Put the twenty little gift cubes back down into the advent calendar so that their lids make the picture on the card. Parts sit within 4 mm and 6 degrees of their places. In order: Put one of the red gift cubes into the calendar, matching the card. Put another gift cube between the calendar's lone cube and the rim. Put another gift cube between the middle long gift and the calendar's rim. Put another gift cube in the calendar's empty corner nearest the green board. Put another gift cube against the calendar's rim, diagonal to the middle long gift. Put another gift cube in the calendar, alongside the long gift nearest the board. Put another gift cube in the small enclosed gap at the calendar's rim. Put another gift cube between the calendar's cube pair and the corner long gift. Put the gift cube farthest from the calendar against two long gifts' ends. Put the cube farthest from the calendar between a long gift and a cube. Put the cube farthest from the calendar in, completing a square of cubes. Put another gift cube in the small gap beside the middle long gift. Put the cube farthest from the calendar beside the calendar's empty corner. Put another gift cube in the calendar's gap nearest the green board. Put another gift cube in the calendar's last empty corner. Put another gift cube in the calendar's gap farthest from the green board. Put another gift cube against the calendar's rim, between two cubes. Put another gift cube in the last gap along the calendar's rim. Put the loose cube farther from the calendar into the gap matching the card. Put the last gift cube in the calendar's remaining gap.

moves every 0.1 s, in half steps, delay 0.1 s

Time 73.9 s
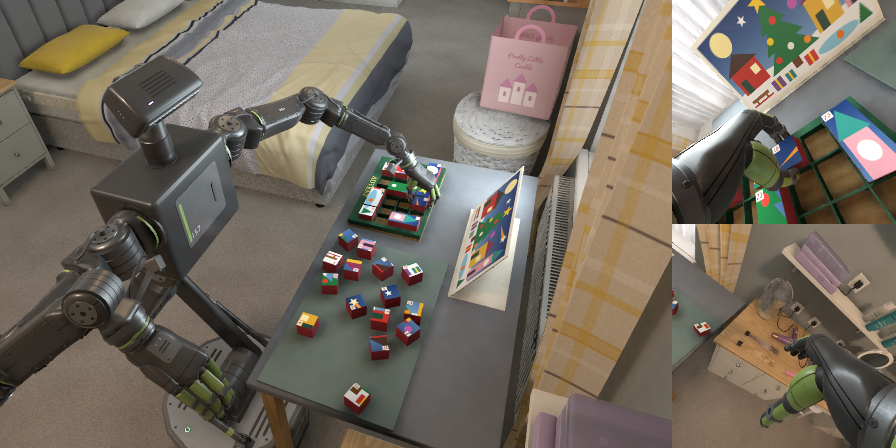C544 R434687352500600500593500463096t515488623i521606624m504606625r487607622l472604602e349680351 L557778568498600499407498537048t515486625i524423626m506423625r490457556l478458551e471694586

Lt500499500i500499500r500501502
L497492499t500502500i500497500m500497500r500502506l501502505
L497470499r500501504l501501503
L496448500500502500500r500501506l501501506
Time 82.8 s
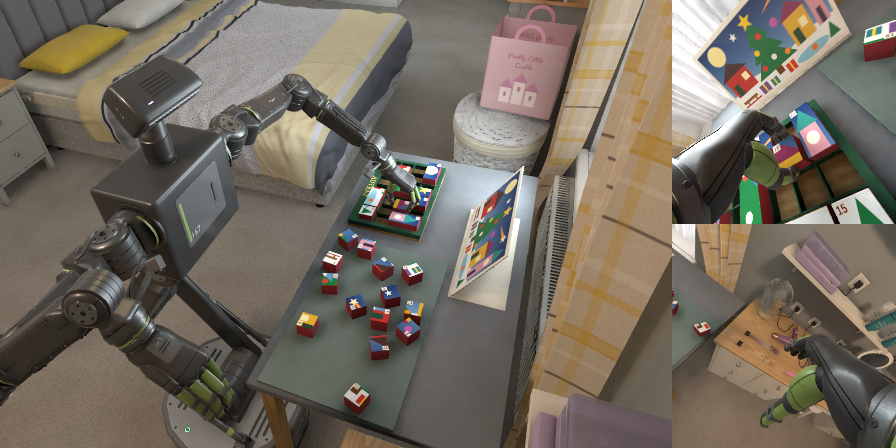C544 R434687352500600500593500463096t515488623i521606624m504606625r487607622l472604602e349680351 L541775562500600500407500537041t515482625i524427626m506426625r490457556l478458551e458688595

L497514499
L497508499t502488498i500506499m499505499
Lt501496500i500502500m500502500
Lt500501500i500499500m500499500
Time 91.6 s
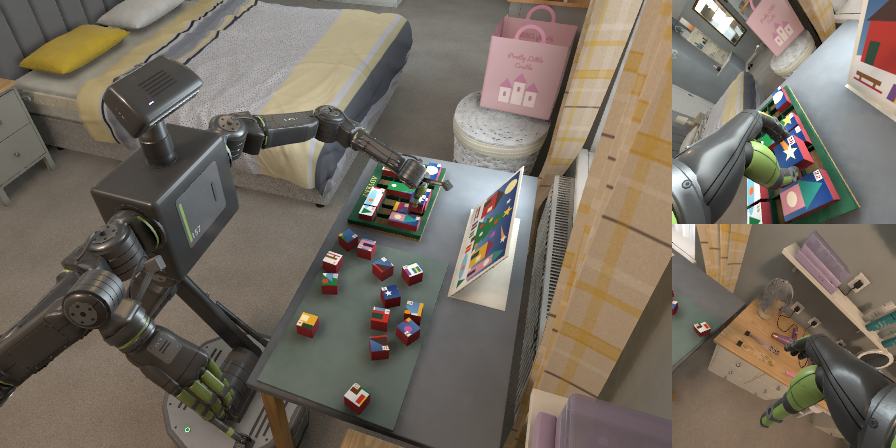C544 R434687352500600500593500463096t515488623i521606624m504606625r487607622l472604602e348680351 L553763556495599512463510408041t515482624i523426626m506427625r490457556l478458551e484700569

hold
L496512501500502500500
L495526504
L497532503501502497500
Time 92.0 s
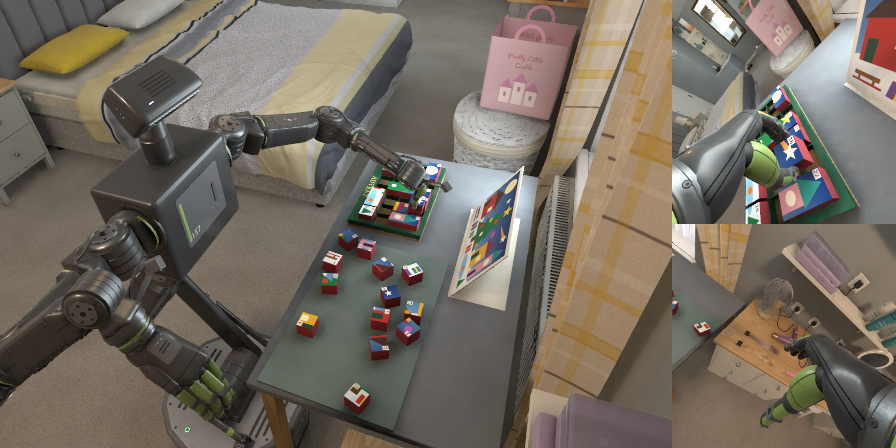C544 R434687352500600500593500463096t515488623i521606624m504606625r487607622l472604602e348680351 L552766556495599512462510408041t515482624i523426626m506427625r490457556l478458551e483701569

L499526503
L500520500
L501512497
L500510496497500499500
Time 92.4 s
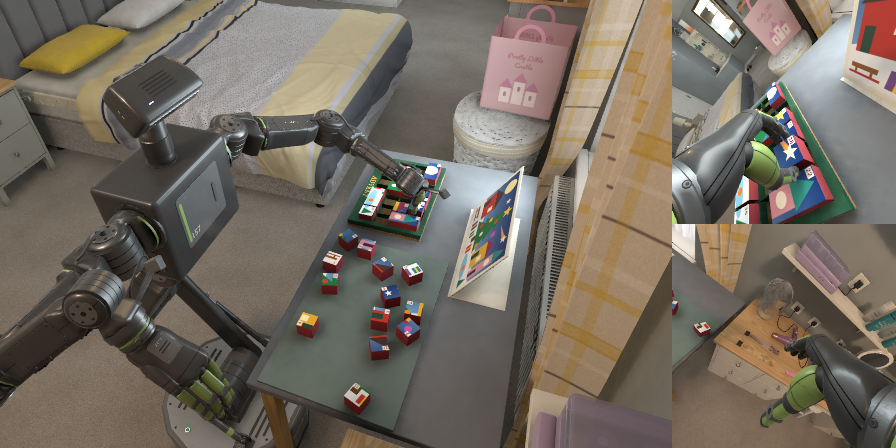C544 R434687352500600500593500463096t515488623i521606624m504606625r487607622l472604602e348680351 L553771557496599513462510408041t515482624i523426626m506427625r490457556l478458551e483703568

L499508496495500498500
L497506503490500497500
L496502506487500494500
L495502509487500494500
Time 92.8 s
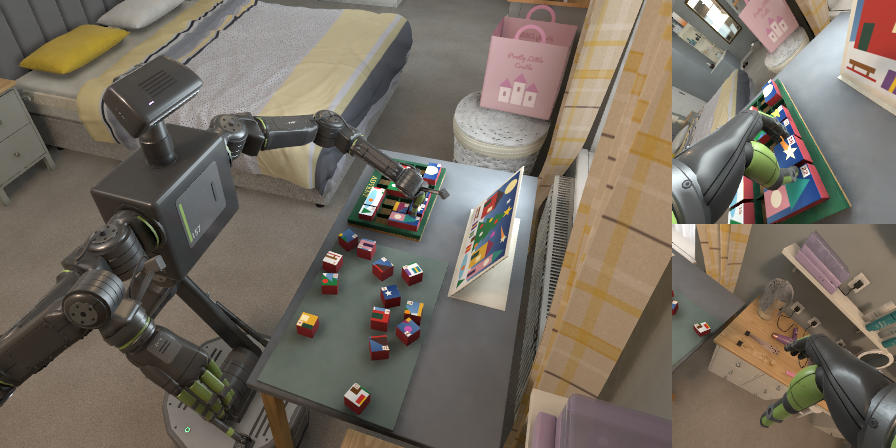C544 R434687352500600500593500463096t515488623i521606624m504606625r487607622l472604602e348680351 L553773556497600508462506408041t514482624i523426626m506426625r490457556l478458551e483704568

L495502509490500496500
L496500506492500497500
L496500501497500499500
L498498501
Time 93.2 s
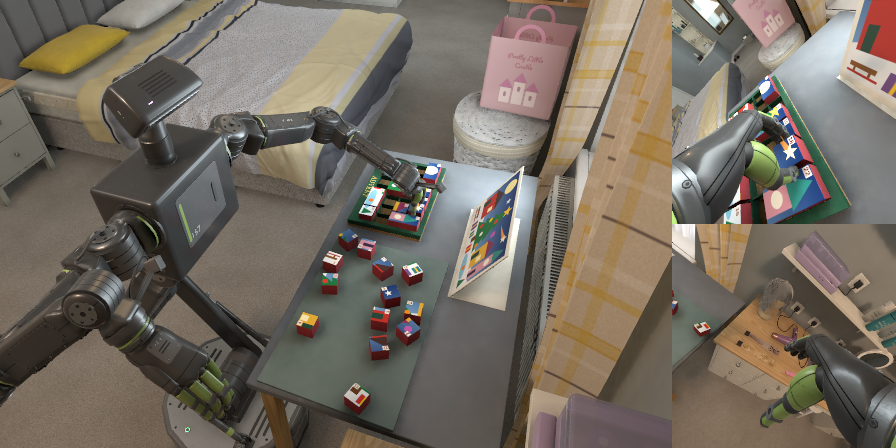C544 R434687352500600500593500463096t515488623i521606624m504606625r487607622l472604602e348680351 L552773557501600501462501407041t515482624i523426626m506426625r490457556l478458551e480703573

hold
Lt501489499i500506499m500506499
Lt500496500i500502500m500502500
Lt500501500i500499500m500499500
Lt500503500i500497500m500497500
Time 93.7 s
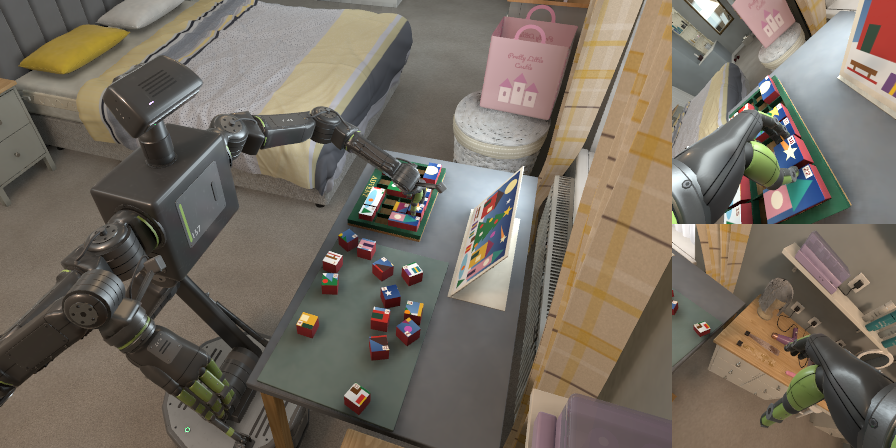C544 R434687352500600500593500463096t515488623i521606624m504606625r487607622l472604602e349680351 L552773557500600501462501407042t514483624i524426626m506426626r490457556l478458551e480703573

Lt500503500i500496500m500496500
hold
Lt500502500
Lt500502500m500499500
Lt500505500i500496500m500495500r500501501l500501501
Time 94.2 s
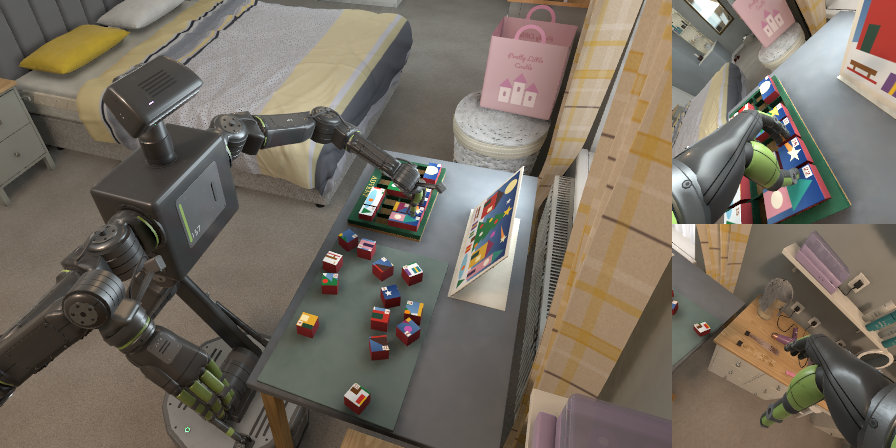C544 R434687352500600500593500463096t515488623i521606624m504606625r487607622l472604602e349680351 L552773557500600502462502407049t514485624i524421626m506422626r490457556l478458551e480703572

L498488501r500501502
L497476499m500495500r500502506l501502505
L495468487500504500500t501500500m500499500r500501504l501501504
L487468467500510500500l501501506
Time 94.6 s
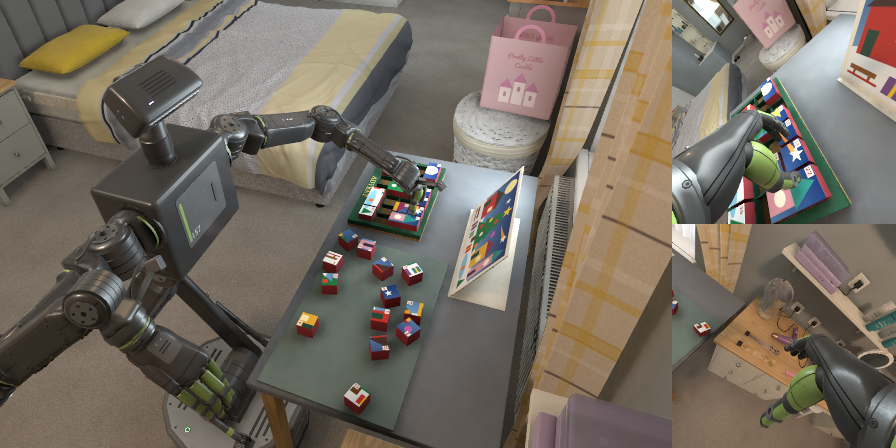C544 R434687352500600500593500463096t515488623i521606624m504606625r487607622l472604602e349680351 L552770557500600502462502408057t514490624i524418626m506417626r490459560l478460554e480703573

L479474435500516500500t500499500m500501500r500502503
L473482410500522500500t500499500r500502503l500501503e512496487
L467492388500528500500r500501503e518502476
L463498379500530500500l500500501e521510466
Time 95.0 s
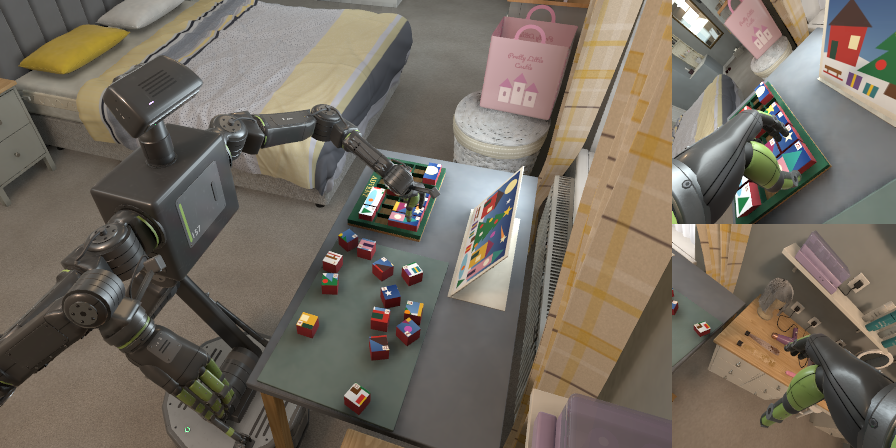C544 R434687352500600500593500463096t515488623i521606624m504606625r487607622l472604602e349680351 L547766541501600502449502414056t515489624i524418626m506418626r490461564l479461559e481701572

L461498374499532503500i500501500e524516456
L462498373499532503500r500499501e525516449
L462498373498532501500r500499501e527516442
L461498374500532500500r500499501e526516436
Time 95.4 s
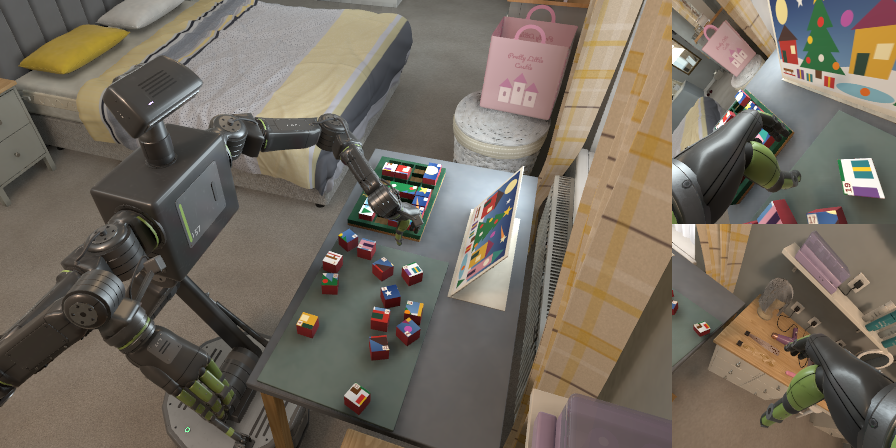C544 R434687352500600500593500463096t515488623i521606624m504606625r487607622l472604602e349680351 L539766514500600501431501428056t515489624i524418626m506418626r490460565l478461559e486704563

L461498374500532500500e526514430
L461498374498532501500
L463498375498532501500
L464500377500530500500
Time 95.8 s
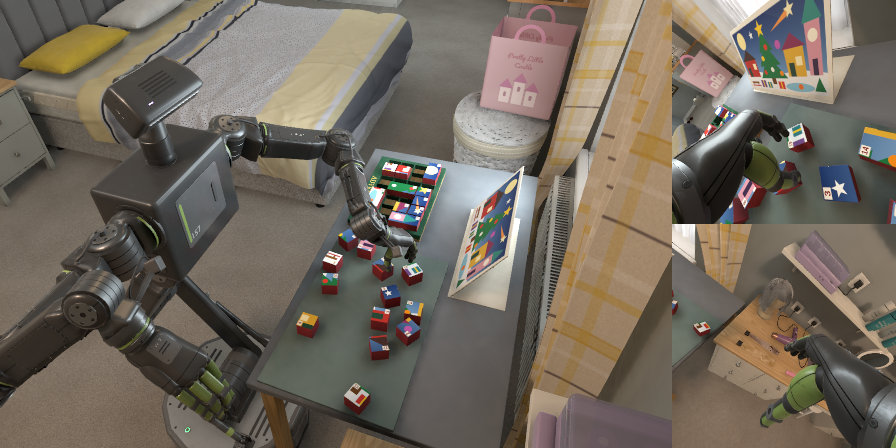C544 R434687352500600500593500463096t515488623i521606624m504606625r487607622l472604602e349680351 L531766486500600501416501447056t515489624i524419626m506418626r490460566l478461559e491707548

L461498375500530500500e511508409
L461498375498532501500e509502408
L461500375498532501500e502502407
L462504377498532501500e495506405
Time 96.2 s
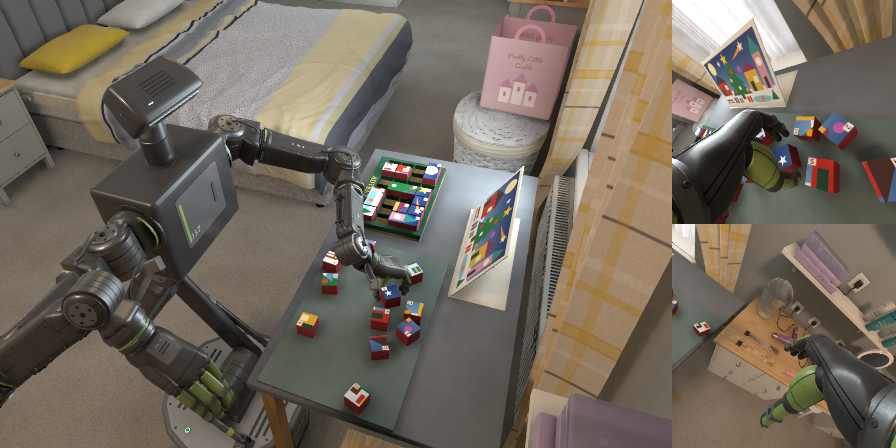C544 R434687352500600500593500463096t515488623i521606624m504606625r487607622l472604602e348680351 L523766459500600501405500467056t515489624i524419626m506418626r490460566l478461559e493709529

L467506388497528499500e489506412
L471512406497524499500e487504423
L477514432498518501500
L485512457500512500500
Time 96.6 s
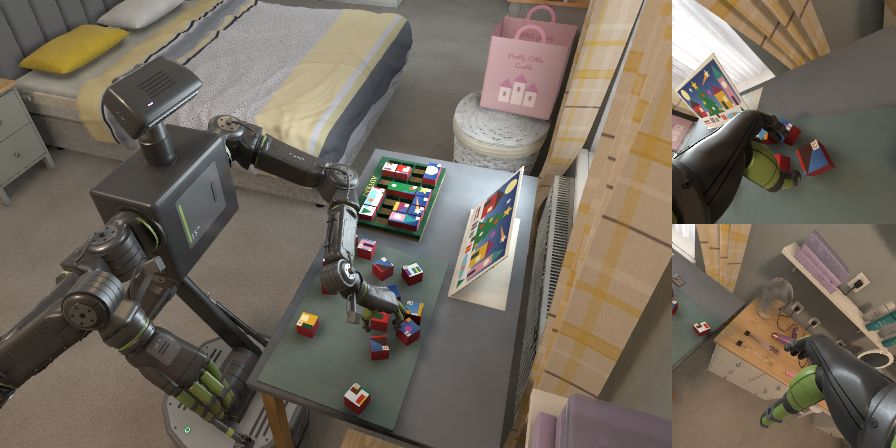C544 R434687351500600500593500463096t515488623i521606624m504606625r487607622l472604602e349680351 L516768435500600501401500487056t515489624i524419626m506418626r490460566l478461559e491710510

L493506481
L498500494497502499500
hold
hold
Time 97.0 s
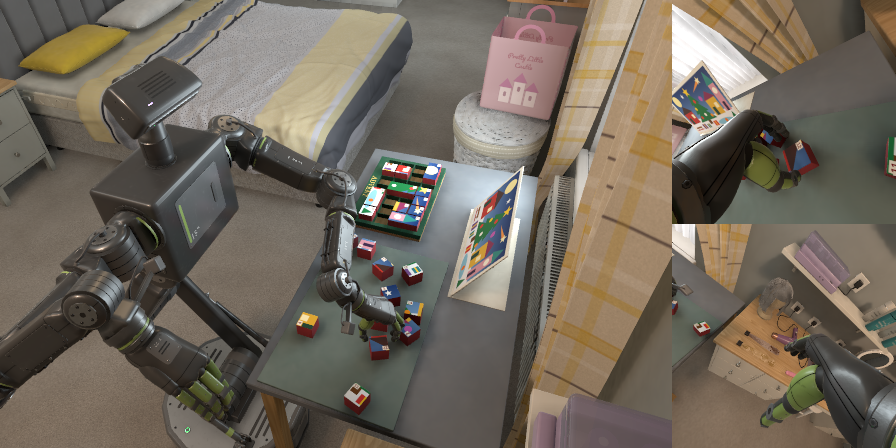C544 R434687352500600500593500463096t515488623i521606624m504606625r487607622l472604602e349680351 L515770431500600501400500491056t515489624i524419626m506418626r490460566l478461559e490711505

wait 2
L498498505
hold
L500496504
hold
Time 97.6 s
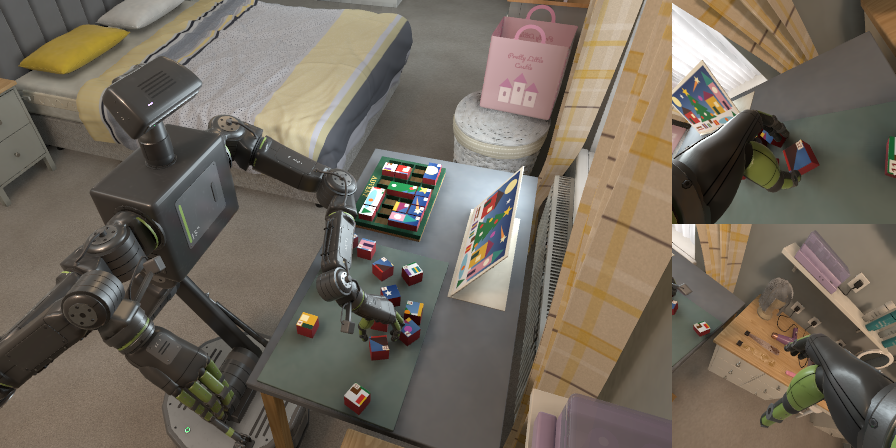C544 R434687352500600500593500463096t515488623i521606624m504606625r487607622l472604602e349680351 L515770431500600500400500490056t515489624i524419626m506418626r490460566l478461559e490711506

hold
hold
L499512503
L499526503500502500500
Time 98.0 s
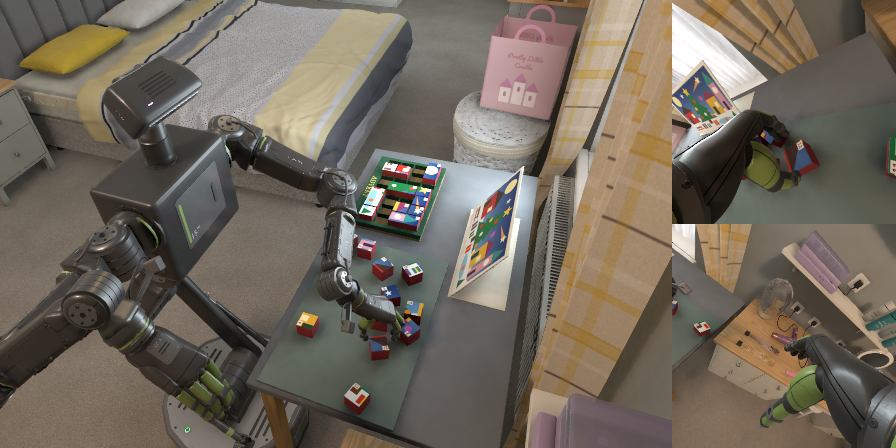C544 R434687352500600500593500463096t515488623i521606624m504606625r487607622l472604602e349680351 L515770432500600500400500490056t515489624i524419626m506418626r490460566l478461559e490711506

L499534503
L499530503t500495500i500505500m500505500
L497522503
L499514503t500495500i500506500m500505500
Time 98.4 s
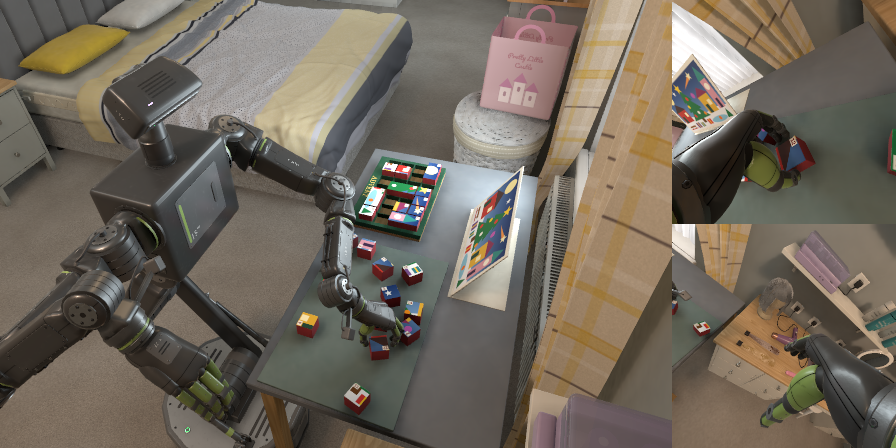C544 R434687352500600500593500463096t515488623i521606624m504606625r487607622l472604602e349680351 L515777432500600501400500491050t515486624i524421626m506420626r490460566l478461559e488714506

Lt500496500i500507500m500506500
Lt500496500i500507500m500506500
Lt500501500i500502500m500506500
Lt500496499i499504499m500501499
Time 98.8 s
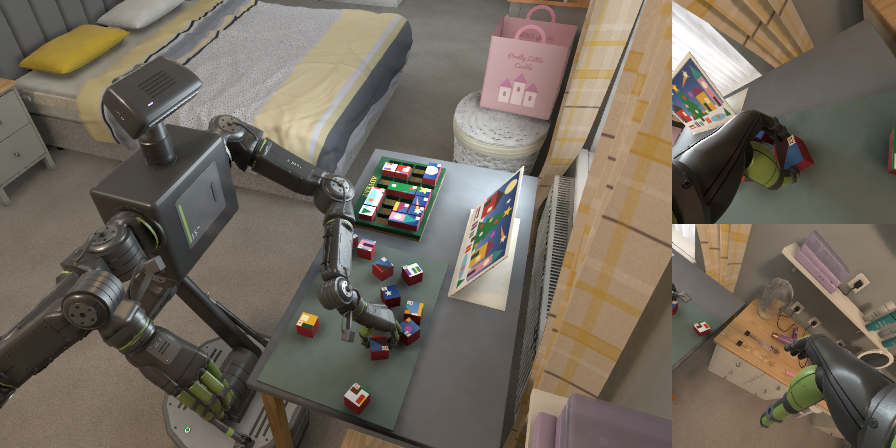C544 R434687352500600500593500463096t515488623i521606624m504606625r487607622l472604602e349680351 L515778432500600500400500491043t515484625i524427626m506426626r490460566l478461559e488715506

L499496503t501489498i499506498m500503498r500500498l501500498
L499482503t501483497i499507498m500505498r500500497
L499466503i499508498r500500497l501500497
L499450503m500506499r500500497
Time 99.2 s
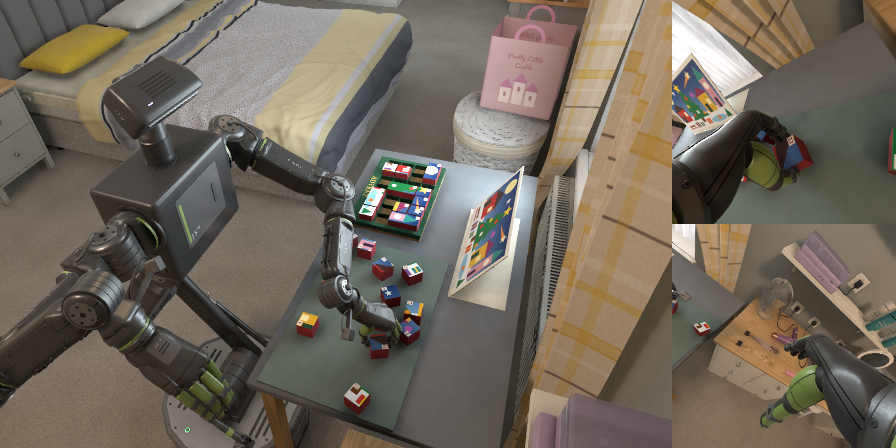C544 R434687352500600500593500463096t515488623i521606624m504606625r487607622l472604602e349680351 L515776432500600500400500491041t515483624i524427625m506427625r490460564l479461558e488715506

L500440504i499509499r500500497l500500498e513468501
L503444518500498500500r500500497l500500498
L508456536500494500500r500500497l500499498
L515472565503488501500
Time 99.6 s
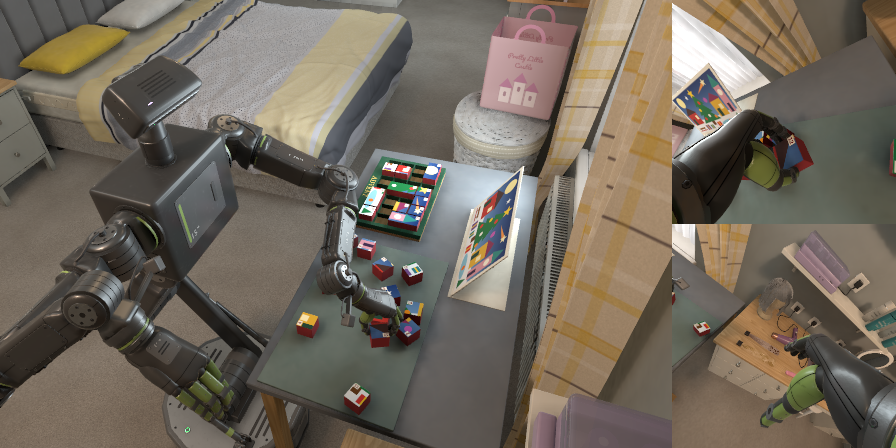C544 R434687352500600500593500463096t515488623i521606624m504606625r487607622l472604602e349679351 L515765434500600500400500490041t515483624i524427626m506427625r490460560l479461555e491709508

L521480591503484501500r500499497l500499498
L525490613503480501500e512492585
L527496623503478501500e508490591
L530498626503478501500r499499499l500499498e501492594
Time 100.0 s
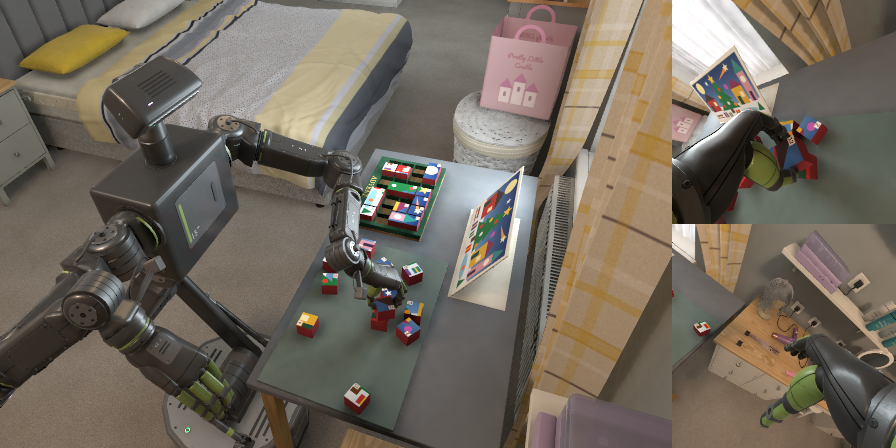C544 R434687352500600500593500463096t515488623i521606624m504606625r487607622l472604602e349679351 L520762454500600502403500477041t515483624i524427626m506427625r490459557l479459553e494708522

L530498624503478501500e494492593
L530498626503478501500e487490593
L529498626503478501500t502485498r500498499e483486588
L529500628504476500500e478486586
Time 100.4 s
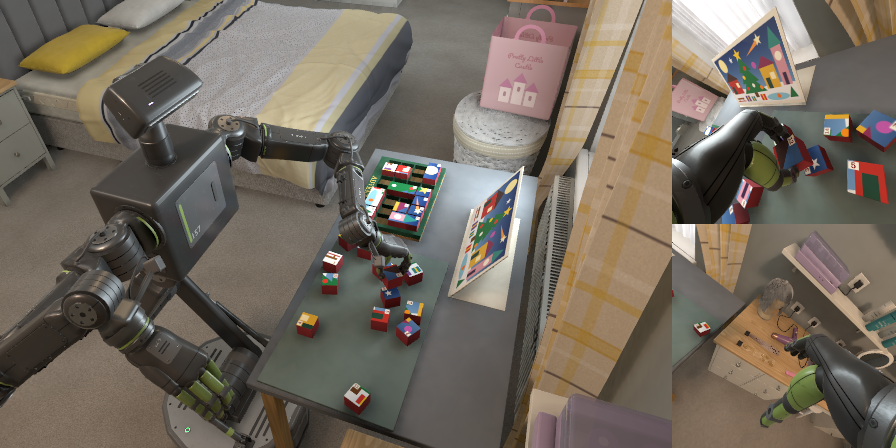C544 R434687352500600500593500463096t515488623i521606624m504606625r487607622l472604602e349680351 L527762481499600503408500462041t515483624i524427626m506427625r490458556l478458551e493706543

L530500624504478500500e475484579
L530498624503478501500e472482576
L529498626503476501500e469482573
L529498626504478499500e466480567
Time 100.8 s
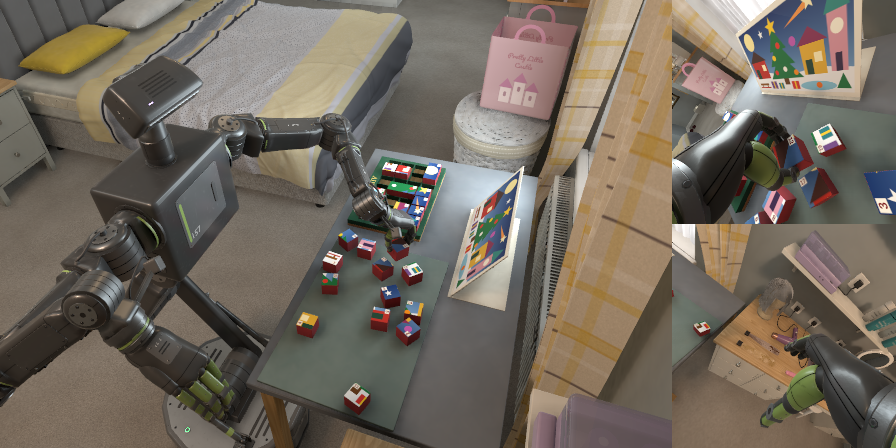C544 R434687352500600500593500463096t515488623i521606624m504606625r487607622l472604602e348680351 L534762507497600505415501447041t515483624i524427626m506427625r490457556l478458551e488702561

L530498624504478499500
L530498626504478499500
L530498624504478499500
L530498626504478499500
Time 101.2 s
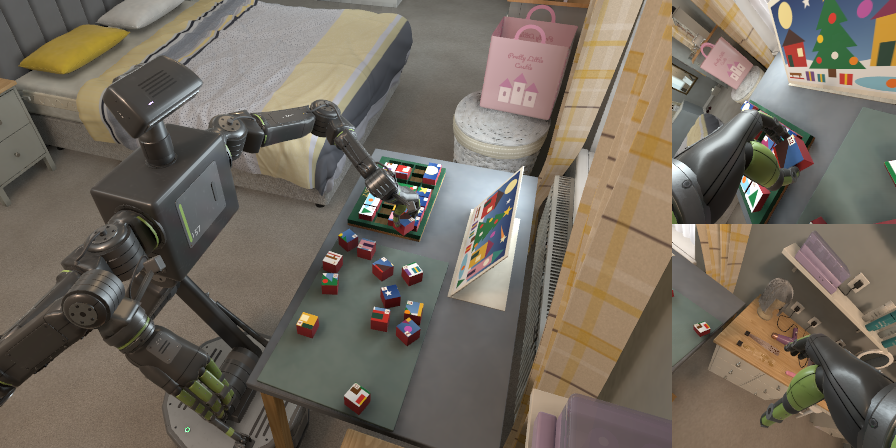C544 R434687352500600500593500463096t515488623i521606624m504606625r487607622l472604602e349680351 L541762534497600507425503434041t515483624i524427626m506427625r490457556l478458551e480699574

L530498624504478499500
L528498624504478499500e480486525
L528498624504476499500e486484519
L530496624504478499500
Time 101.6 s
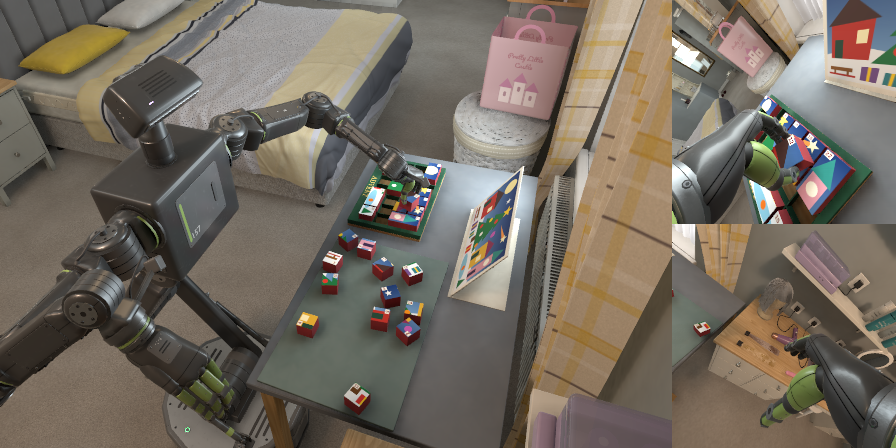C544 R434687352500600500593500463096t515488623i521606624m504606625r487607622l472604602e349680351 L548762561496599509437505422041t515483624i524427626m506427626r490457556l478458551e474696582

L530498624504478499500
L530500624504478499500
L529500622503478497500
L526502608503480497500
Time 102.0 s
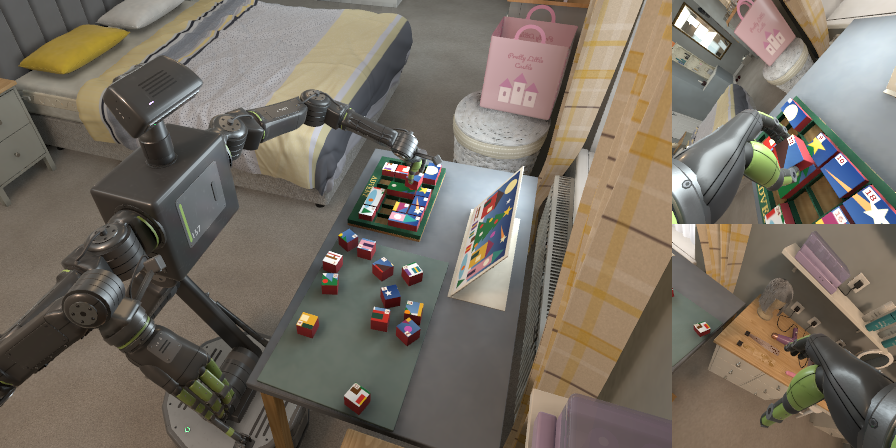C544 R434687352500600500593500463096t515488623i521606624m504606625r487607622l472604602e349680351 L554762588494599511451507413041t515483624i524427626m506427626r490457556l478458551e473695583

L522506594504482499500
L516506567504488499500
L511506543504492499500
L504502520
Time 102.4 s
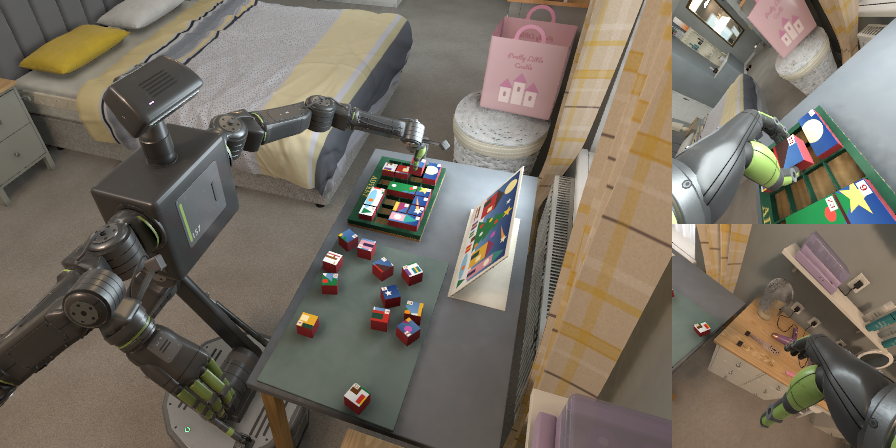C544 R434687352500600500593500463096t515488623i521606624m504606625r487607622l472604602e349680351 L559764606494599512462508408041t515483624i524427626m506427626r490457556l478458551e477697579

hold
hold
hold
hold
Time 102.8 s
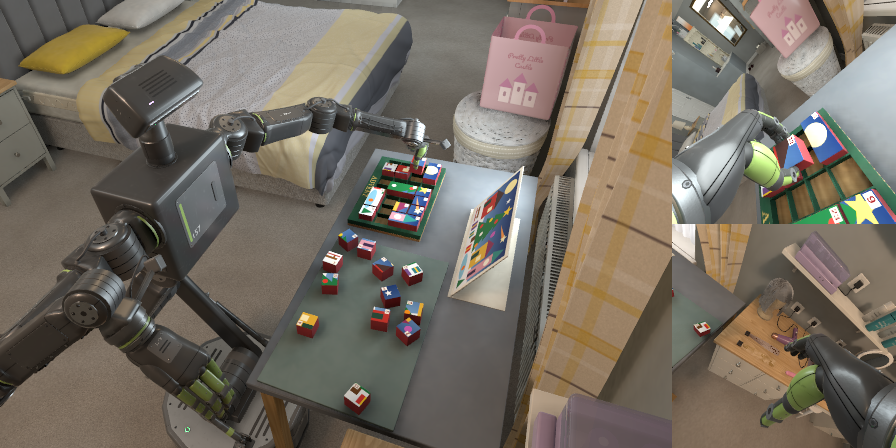C544 R434687352500600500593500463096t515488623i521606624m504606625r487607622l472604602e349680351 L559764608494599512463509408041t515483624i524427626m506427626r490457556l478458551e478698577

hold
L500498496
hold
L499496498499500498500
hold
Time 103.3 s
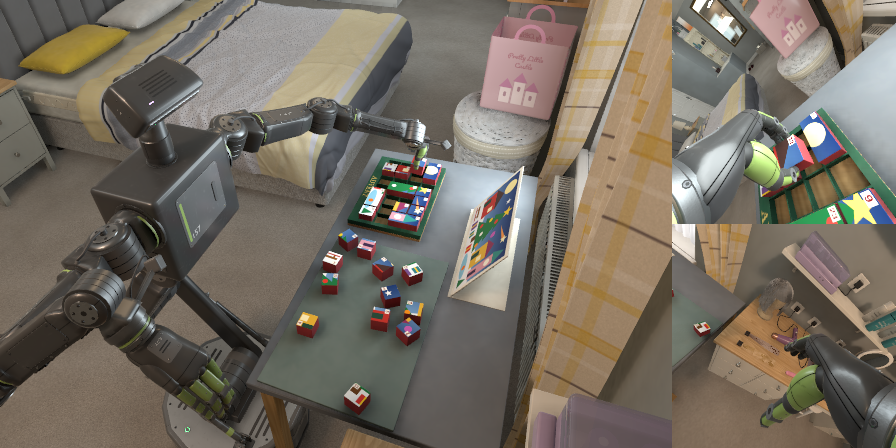C544 R434687352500600500593500463096t515488623i521606624m504606625r487607622l472604602e349680351 L559764607494599513463509408041t515483624i524427626m506427626r490457556l478458551e478698577

hold
L497498499
L496506501
L496518506499498498500
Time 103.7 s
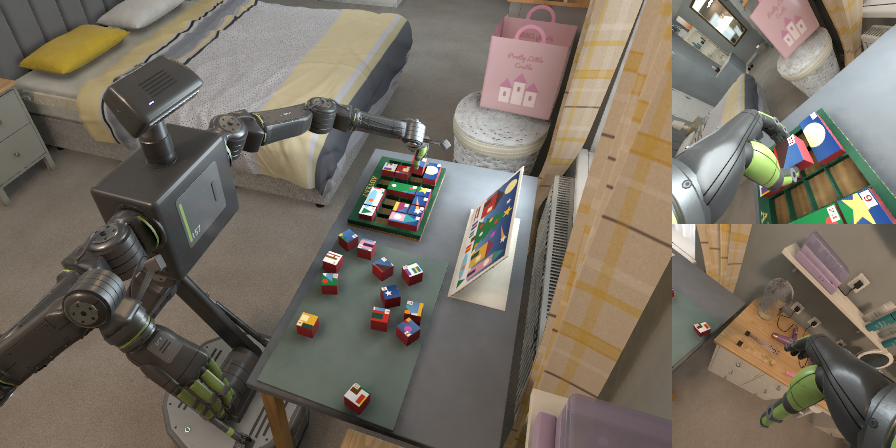C544 R434687352500600500593500463096t515488623i521606624m504606625r487607622l472604602e349680351 L559764607495599512463509408041t515483624i524427626m506427626r490457556l478458551e478698577

L496526506499498496500t500485498i500509498m499507498
L494528502
L496522500
L500514496
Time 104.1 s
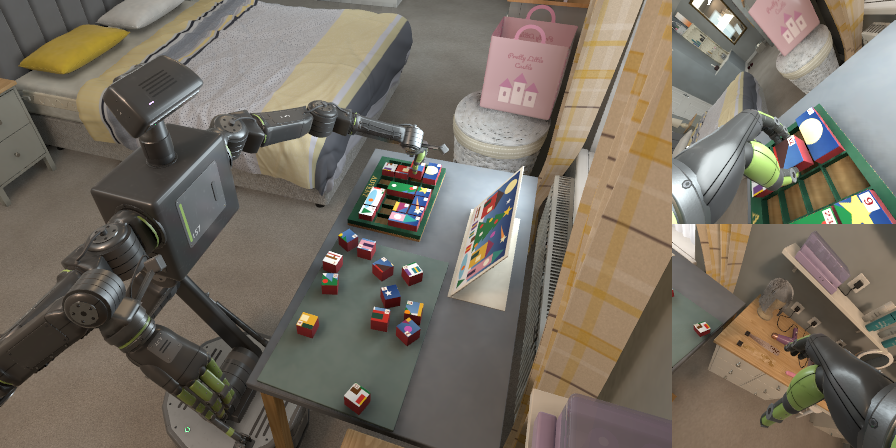C544 R434687352500600500593500463096t515488623i521606624m504606625r487607622l472604602e349680351 L559770608496599512464509407041t514483624i524428626m506427625r490457556l478458551e478700577

L502510495
L502510493
L499508498497500499500
L495506504490500496500e491492510
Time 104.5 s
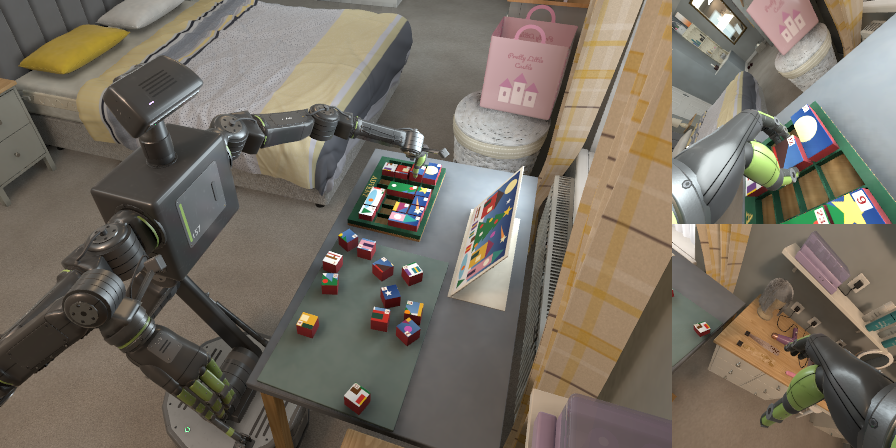C544 R434687352500600500593500463096t515488623i521606624m504606625r487607622l472604602e349680351 L559773607496599512464509407041t514483624i524428626m505427625r490457556l478458551e479702575

L494504507484500493500
L495502509484500493500
L494500507490500496500
L497498503
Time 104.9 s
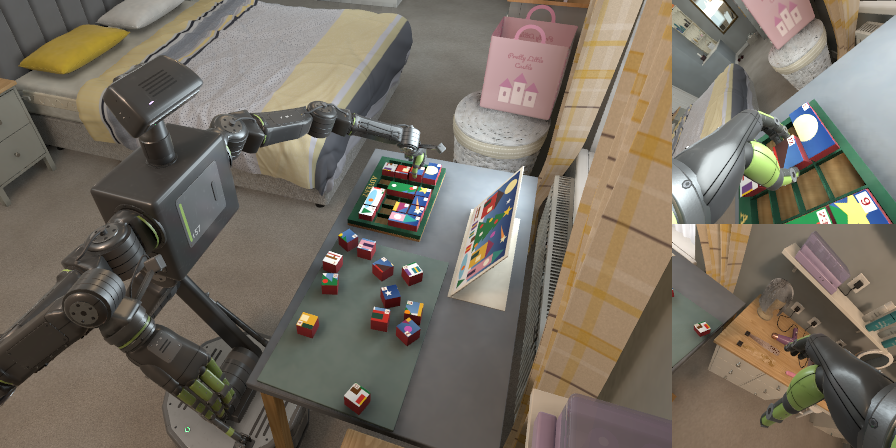C544 R434687352500600500593500463096t515488623i521606624m504606625r487607622l472604602e349680351 L559774609500600502464502407041t514483624i524428626m505427625r490457556l478458551e477701577

L498496501499500498500t502485497m500506498
hold
hold
L497506499
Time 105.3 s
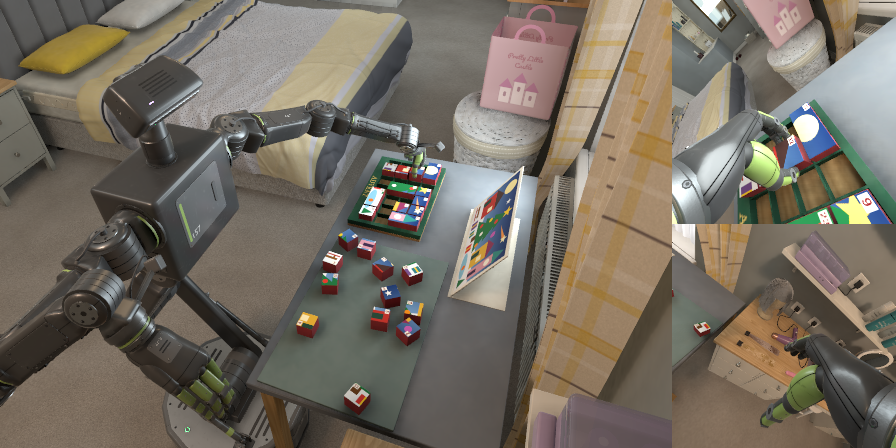C544 R434687352500600500593500463096t515488623i521606624m504606625r487607622l472604602e349680351 L559774609501600501464501407041t515483624i524428626m506427625r490457556l478458551e476701578

L497514499
L498512501
L498508501t501488499i499506499m500504499
Lt500496500i500502500m500502500
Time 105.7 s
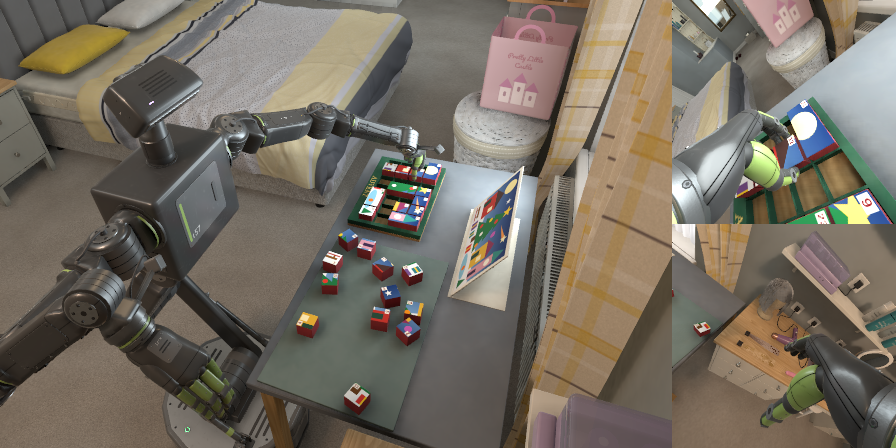C544 R434687352500600500593500463096t515488623i521606624m504606625r487607622l472604602e349680351 L559777609501600501464501407041t515483624i524428626m506427625r490457556l478458551e477702577

Lt500501500i500499500m500499500
Lt500503500i500497500m500497500
Lt500504500i500496500m500496500
hold
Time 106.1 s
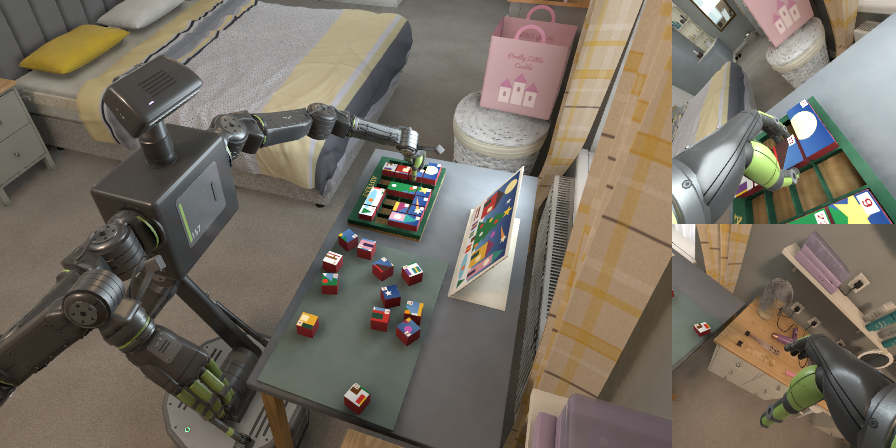C544 R434687352500600500593500463096t515488623i521606624m504606625r487607622l472604602e349680351 L559777609501600501464501407046t515485624i524425626m506425625r490457556l478458551e477702577

Lt500499500i500496500m500498500r500501502l500501501
Li500498500r500502506l501502505
L500492500t500501500i499496500m500496500r500501504l500501504
L500470500r500503504l501502504
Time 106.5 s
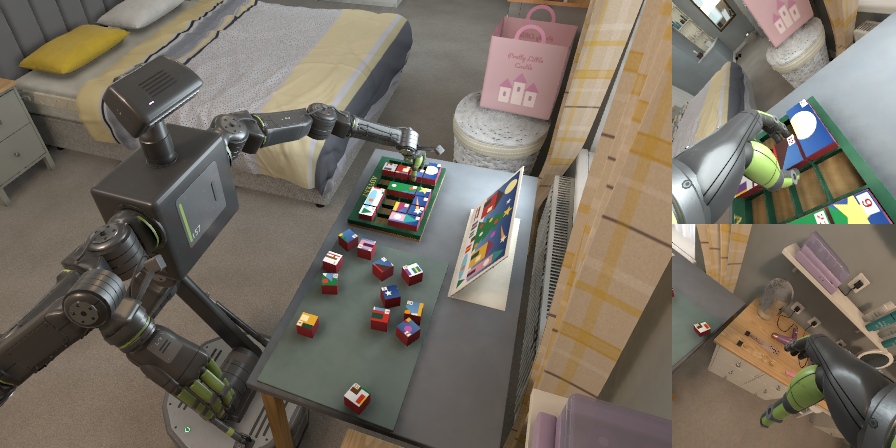C544 R434687352500600500593500463096t515488623i521606624m504606625r487607622l472604602e349680351 L559777609501600501464501407049t515486624i524421626m506422626r490459560l479460554e477703577

L497448497500502500500r500502504l500501504
L492448484500504500500l501500504
L488460464500508500500
L481474435500516500500r500500502
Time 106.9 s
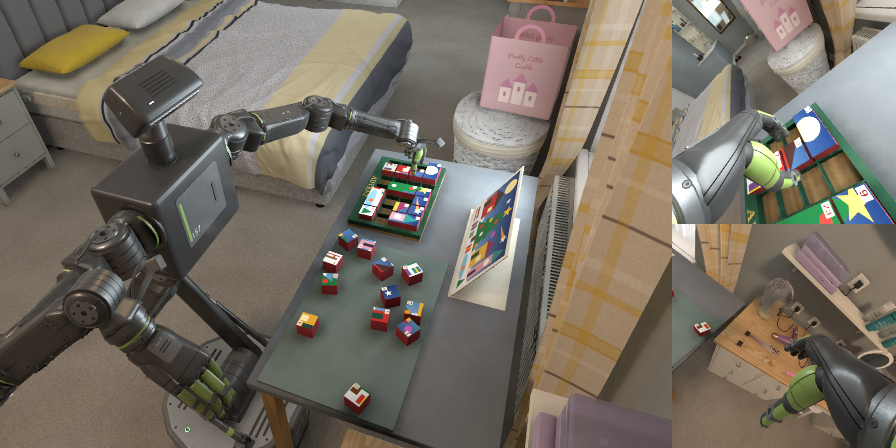C544 R434687352500600500593500463096t515488623i521606624m504606625r487607622l472604602e349680351 L558769606501600501462501408054t515488624i523419626m506418626r490461564l479461559e475698581

L472482408500524500500l500500501
L466490387498530501500r500499501
L465496374498532501500
L464500370501534502500e492490507
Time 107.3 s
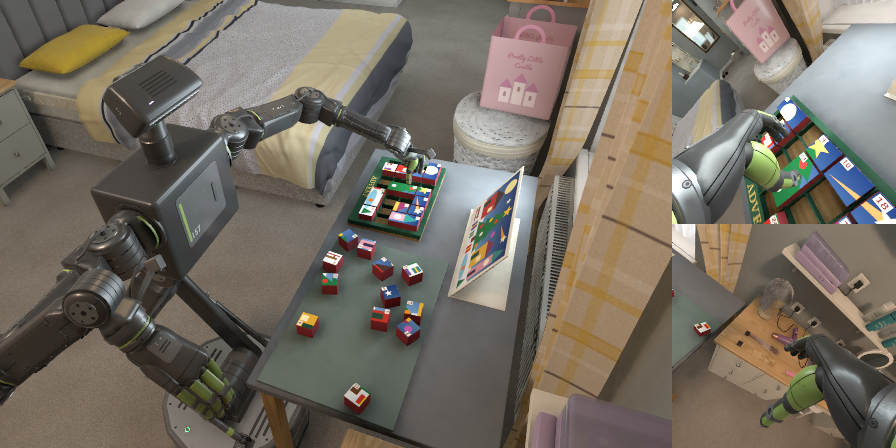C544 R434687352500600500593500463096t515488623i521606624m504606625r487607622l472604602e349680351 L552766586501600501446501416055t515488624i523418626m506418626r490460566l479461560e468695587

L464500366501534502500
L464498370498532501500
L463500368498534501500
L464498370499534503500
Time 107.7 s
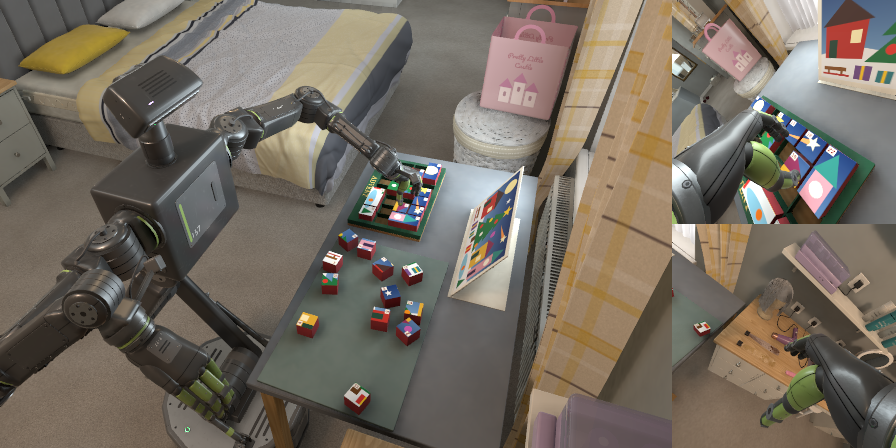C544 R434687352500600500593500463096t515488623i521606624m504606625r487607622l472604602e349680351 L544766557501600501427502432055t515488624i523418626m506418626r490460566l479461560e468694587

L464498370501534502500
L465498368500534500500e534516465
L464500372498532501500e537516457
L464498372498532501500e538520450
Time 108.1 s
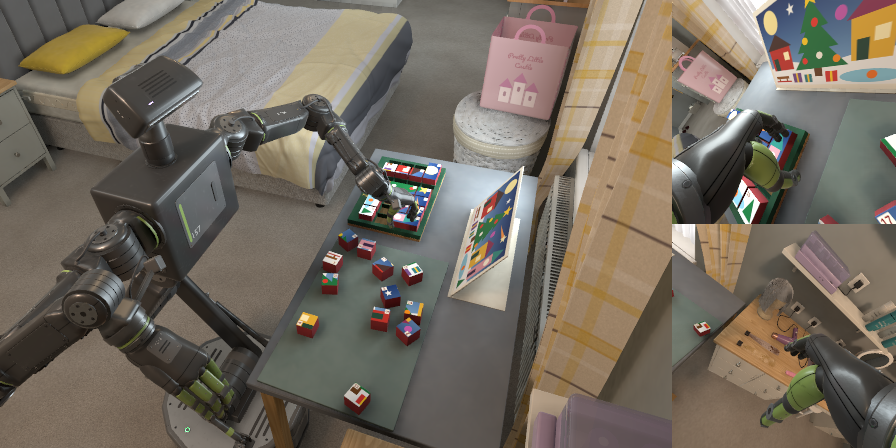C544 R434687352500600500593500463096t515488623i521606624m504606625r487607622l472604602e349680351 L537766529501600501412502452055t515488624i523418626m506418626r490460566l479461560e474698582

L464498370501534502500
L464498370500534500500
L464498370500534500500
L464500370500534500500e539520424
